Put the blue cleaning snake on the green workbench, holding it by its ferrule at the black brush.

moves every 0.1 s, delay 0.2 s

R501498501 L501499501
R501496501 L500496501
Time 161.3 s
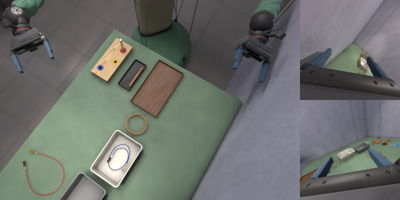C573 R396683340546507411411501454110e396708509 L588682328467508406411463527110e665714485

R501490502e499492498 L500490502e499492498
R500482502e500484498 L500482502e499483499
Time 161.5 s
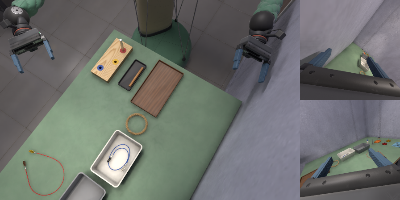C573 R396683340546507411411501454110e396708509 L588682328467509406411463527110e666713485

R500475502e499477498 L501475502e500477498
R501472502e496476498 L501472502e502476496
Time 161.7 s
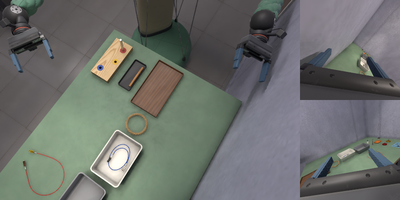C573 R396679340546507411411501454110e396705509 L588678328467508406411463527110e665710485

R501473501e496477498 L501473501e501477496
R500476501e498478497 L501477501e500478497
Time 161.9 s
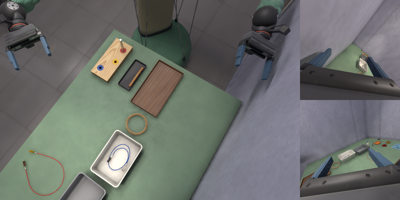C573 R396674340546507411411501454110e396700509 L588672328467509406411463527110e666705484

R500478501e499479498 L500478501e500479498
R501477501e499479498 L500477501e500478498
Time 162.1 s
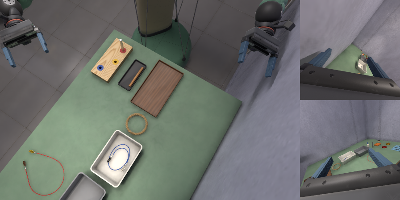C573 R396669340546507411411501454110e395695509 L588668328467509406411463527110e666700484

R501478502e499479498 L500478502e500479499
R501479502e500480498 L501480502e499480499
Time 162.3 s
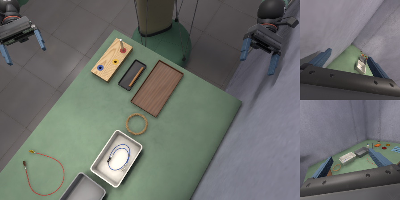C573 R396664340546507411411501454110e395690509 L588663328467509406411463527110e666696484

R500483502e502482498 L501484502e498481501
Re502489498 L501491501e498488501
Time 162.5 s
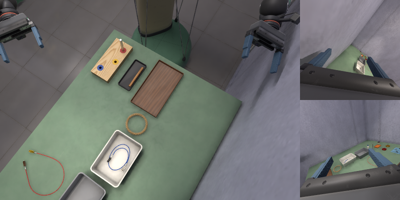C573 R396660340546507411411501454110e395686509 L588659328467509406411463527110e666691484

R501497501
hold
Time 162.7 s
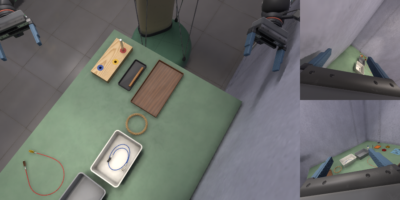C573 R396658340546508411411501454110e396683509 L588657328467508406411463528110e665688485

hold
hold
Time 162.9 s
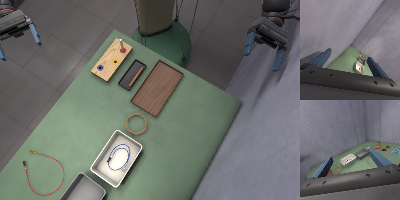C573 R396659340546507411411501454110e396683509 L588657328467509406411463527110e665689485

R500497501500502500500
R499496499502504499495
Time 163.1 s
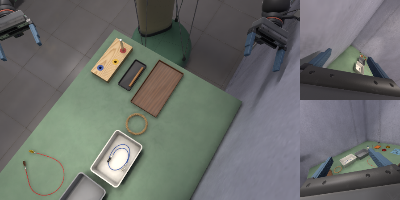C573 R396659340546507411411501454110e396683509 L588657328467509406411463527110e665689485

R498495495505507499500
R496495491507510498490
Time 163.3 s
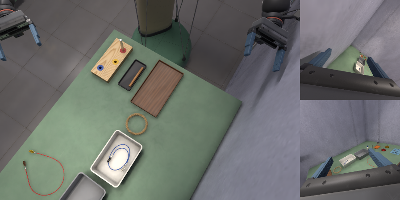C573 R396658340543508410410502457110e395682510 L588657328467509406411463527110e665689485

R495495488508512497500e471477498
R496495486508514497495e486493489
